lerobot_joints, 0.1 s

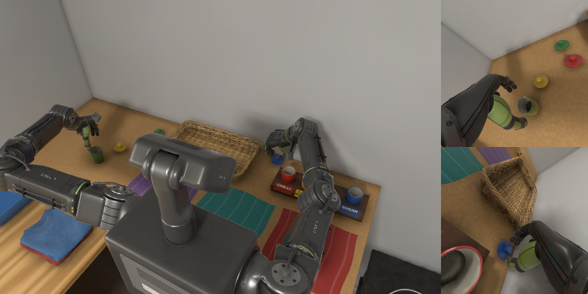R joints 77 -1 -60 35 85 -64 -72, 654 43 45, 30 0 -95, -3 100 -1, 33, tips 15 23 124, 24 70 125, 6 70 125, -10 40 66, -22 39 59. L joints 54 111 -65 89 91 -45 17, 333 683 112, 0 0 -100, -85 -52 0, 72, tips 15 -3 124, 24 -90 126, 6 -90 125, -10 -40 66, -21 -39 60. Torso joints 330. Base. Camera -290 -307 971, 63 41 -66, 51 -86 -5
{"right_j1.pos": 76.5, "right_j2.pos": -0.7, "right_j3.pos": -60.4, "right_j4.pos": 34.9, "right_j5.pos": 84.6, "right_j6.pos": -64.3, "right_j7.pos": -72.0, "right_grip.pos": 34, "right_thumb_x.pos": 15.3, "right_thumb_y.pos": 22.6, "right_thumb_z.pos": 124.3, "right_index_x.pos": 23.6, "right_index_y.pos": 70.1, "right_index_z.pos": 125.3, "right_middle_x.pos": 6.4, "right_middle_y.pos": 70.3, "right_middle_z.pos": 125.1, "right_ring_x.pos": -9.8, "right_ring_y.pos": 40.2, "right_ring_z.pos": 65.8, "right_little_x.pos": -21.6, "right_little_y.pos": 39.5, "right_little_z.pos": 59.4, "left_j1.pos": 54.2, "left_j2.pos": 110.6, "left_j3.pos": -65.2, "left_j4.pos": 89.4, "left_j5.pos": 91.5, "left_j6.pos": -45.1, "left_j7.pos": 17.1, "left_grip.pos": 75, "left_thumb_x.pos": 14.8, "left_thumb_y.pos": -3.3, "left_thumb_z.pos": 124.3, "left_index_x.pos": 23.5, "left_index_y.pos": -90.0, "left_index_z.pos": 125.5, "left_middle_x.pos": 5.8, "left_middle_y.pos": -89.7, "left_middle_z.pos": 125.2, "left_ring_x.pos": -9.9, "left_ring_y.pos": -40.2, "left_ring_z.pos": 66.5, "left_little_x.pos": -20.8, "left_little_y.pos": -38.9, "left_little_z.pos": 59.6, "t1.pos": 330.0, "forward.pos": 0.0, "left.pos": 0.0, "turn_left.pos": 0.0}

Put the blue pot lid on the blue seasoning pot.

{"right_j1.pos": 76.1, "right_j2.pos": -0.9, "right_j3.pos": -60.3, "right_j4.pos": 34.5, "right_j5.pos": 84.5, "right_j6.pos": -64.0, "right_j7.pos": -72.5, "right_grip.pos": 34, "right_thumb_x.pos": 15.2, "right_thumb_y.pos": 22.8, "right_thumb_z.pos": 124.3, "right_index_x.pos": 23.6, "right_index_y.pos": 69.8, "right_index_z.pos": 125.3, "right_middle_x.pos": 6.4, "right_middle_y.pos": 70.2, "right_middle_z.pos": 125.2, "right_ring_x.pos": -9.8, "right_ring_y.pos": 40.2, "right_ring_z.pos": 65.8, "right_little_x.pos": -21.4, "right_little_y.pos": 39.3, "right_little_z.pos": 59.7, "left_j1.pos": 54.2, "left_j2.pos": 110.6, "left_j3.pos": -65.2, "left_j4.pos": 89.4, "left_j5.pos": 91.5, "left_j6.pos": -45.1, "left_j7.pos": 17.1, "left_grip.pos": 75, "left_thumb_x.pos": 15.0, "left_thumb_y.pos": -3.7, "left_thumb_z.pos": 124.2, "left_index_x.pos": 23.4, "left_index_y.pos": -89.8, "left_index_z.pos": 125.6, "left_middle_x.pos": 5.9, "left_middle_y.pos": -89.7, "left_middle_z.pos": 125.2, "left_ring_x.pos": -10.0, "left_ring_y.pos": -40.1, "left_ring_z.pos": 66.7, "left_little_x.pos": -20.5, "left_little_y.pos": -38.9, "left_little_z.pos": 59.6, "t1.pos": 330.0, "forward.pos": -0.1, "left.pos": -0.1, "turn_left.pos": 0.0}
